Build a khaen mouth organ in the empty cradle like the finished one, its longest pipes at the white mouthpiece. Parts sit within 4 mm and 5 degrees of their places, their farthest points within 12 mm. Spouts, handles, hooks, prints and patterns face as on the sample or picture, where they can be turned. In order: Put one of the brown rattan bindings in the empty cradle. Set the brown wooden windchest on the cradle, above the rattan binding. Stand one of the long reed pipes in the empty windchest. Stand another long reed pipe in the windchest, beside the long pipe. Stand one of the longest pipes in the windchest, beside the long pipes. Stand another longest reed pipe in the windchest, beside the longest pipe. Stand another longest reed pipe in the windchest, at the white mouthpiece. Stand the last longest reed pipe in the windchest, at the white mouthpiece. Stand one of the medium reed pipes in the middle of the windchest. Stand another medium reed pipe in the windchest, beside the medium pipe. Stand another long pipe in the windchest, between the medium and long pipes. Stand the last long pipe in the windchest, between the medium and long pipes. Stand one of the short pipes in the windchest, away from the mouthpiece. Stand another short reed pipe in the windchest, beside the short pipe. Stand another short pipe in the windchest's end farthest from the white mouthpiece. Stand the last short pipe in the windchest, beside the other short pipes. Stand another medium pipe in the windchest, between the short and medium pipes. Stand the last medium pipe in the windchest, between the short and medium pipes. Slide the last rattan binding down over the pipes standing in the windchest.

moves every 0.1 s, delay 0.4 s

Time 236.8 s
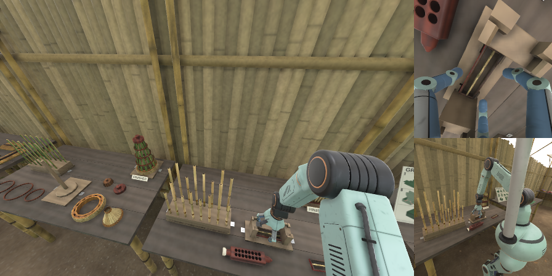C534 R579695334501600502520498598081t500451646i542525646m458524646e567551296 E511534

R459500471499497501500
R459506470
R463509473499498501500
R468512477499498501500
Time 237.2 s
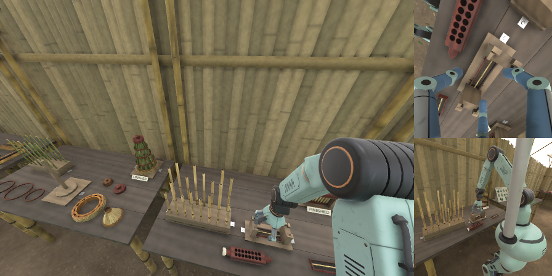C534 R570681328501600502519498598081t500451646i542525646m458524646e561541288 E511534

R479521485
R490528493
R496528498
R499521500
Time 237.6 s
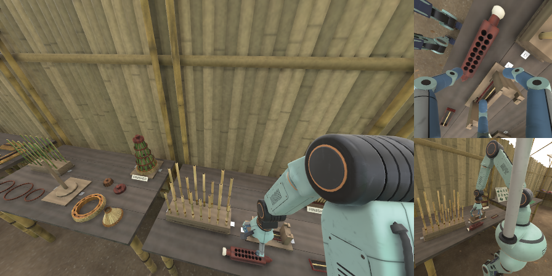C534 R551684314500600501515499599081t500451646i542525646m458524646e550538287 E511534

R500511499
R500504499
hold
hold
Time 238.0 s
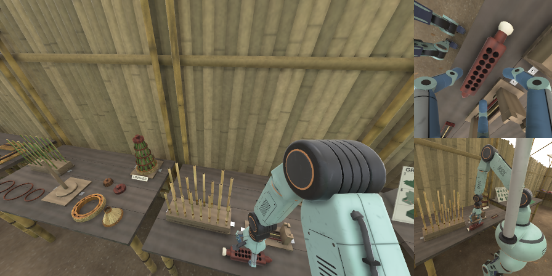C534 R546695311500600500515500599081t500451646i542525646m458524646e548547295 E511534

hold
R500506500
R500512501
R500515501
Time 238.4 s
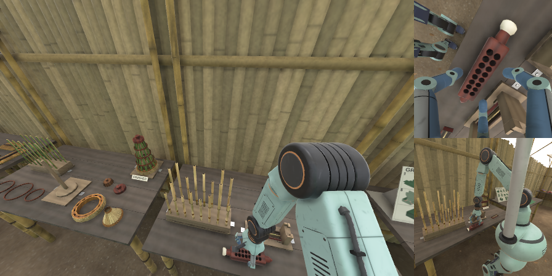C534 R546697311500600500515500599081t500451646i542525646m458524646e548548296 E511534

R500515501
R500514501
R500510500
R500505500
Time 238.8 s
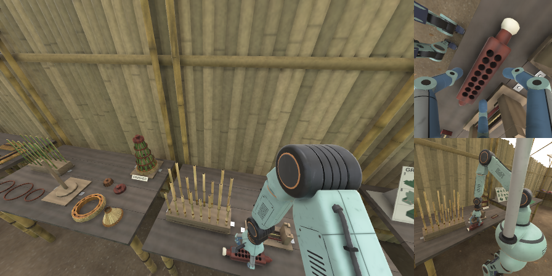C534 R546700311500600500515500599081t500451646i542525646m458524646e548550297 E511534

R500502500
hold
hold
R500500500500500500500t500503500i498499500m502499500
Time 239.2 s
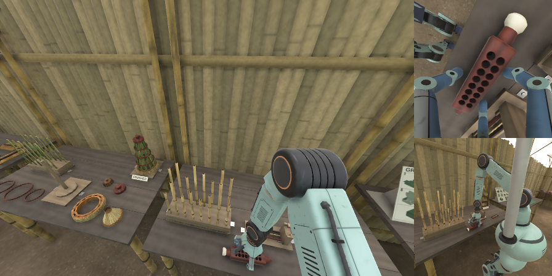C534 R546705311499600499515501599081t500451646i542525646m458524646e548556301 E511534

Rt500512500i490494500m510494500
Ri490494500m510494500
Rt500512500i490494500m510494500
Ri493496500m507496500
Rt500504499i496497499m504497499
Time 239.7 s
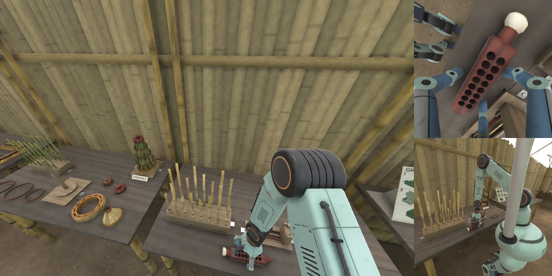C534 R546705311499600499515501599081t500451646i542524646m458524646e548556301 E511534

Rt500509497i492493497m509493497
Rt500512496i488490495m512490495
Ri490491496m510491496
Rt500516496i491490497m509490497
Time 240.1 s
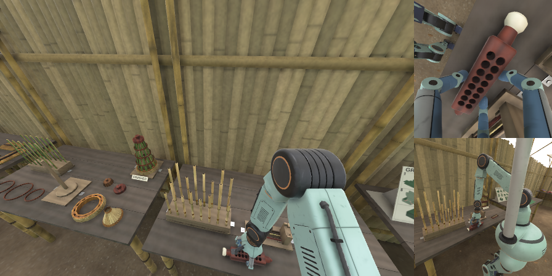C534 R546705311499600499515501599060t500461647i532520647m468520647e548556301 E511534

Ri494490498m506490498
Rt500515497
Ri495489498m505489498
hold
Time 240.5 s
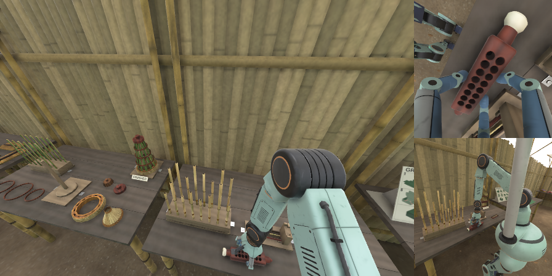C534 R546705311499600499515501599053t500461646i527518645m474518645e548556301 E511534

Ri496488497m504488497
R500498501
R501494501
R500490500t500516496i497489498m503489498
R500489499499500501500
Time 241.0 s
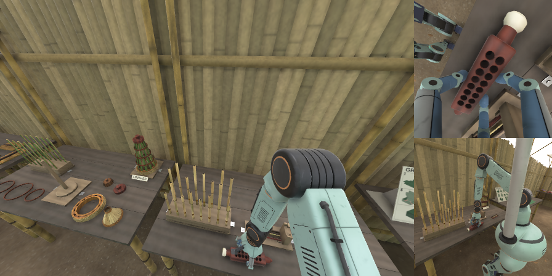C534 R546705311499600499515501599052t500461647i526518645m474518646e548556301 E511534

R500487500
R503475502i498489498m502488498
R506460504
R514454510
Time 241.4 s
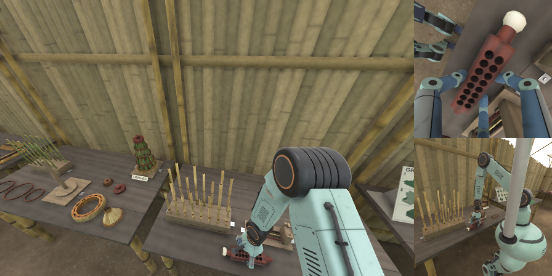C534 R546702311500600500515500599052t500460647i527517645m474517646e548553299 E511534

R525459517500501500500
R534469525
R540481529499502500500
R542489530
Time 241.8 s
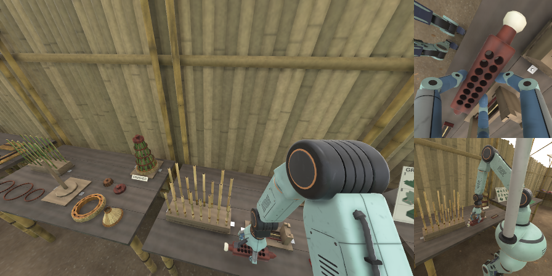C534 R548689313498600499515501599052t500460647i527517646m473516646e550544293 E511534

R542492530500502499500
R538494527
R530495521
R518502513500501500500
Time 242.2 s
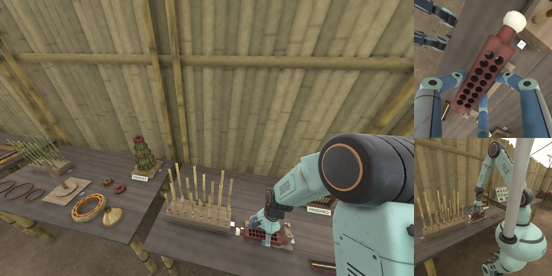C534 R566677325498600498517502598052t500460647i527517646m473516646e560538285 E511534

R507508506
R502508502
hold
hold
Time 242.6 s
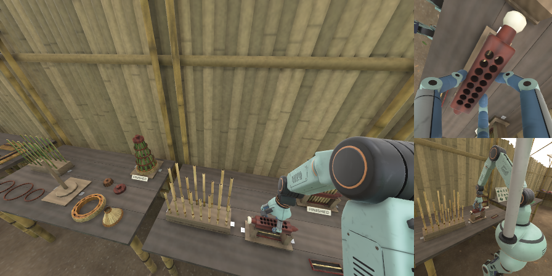C534 R579676334498600498519502598052t500460647i527517646m473516646e566541288 E511534

hold
hold
R499503500
R499506501499500500500
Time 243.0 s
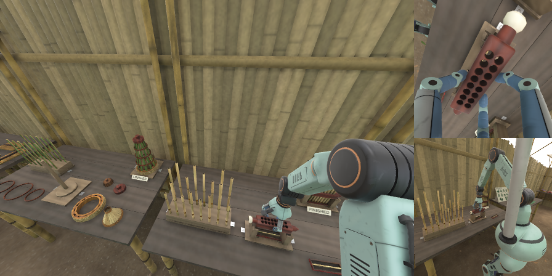C534 R580678335498600498519502598052t500460647i527517646m473516646e567543289 E511534

R499507501
R499508500
R500507500
R500506500
R499505500
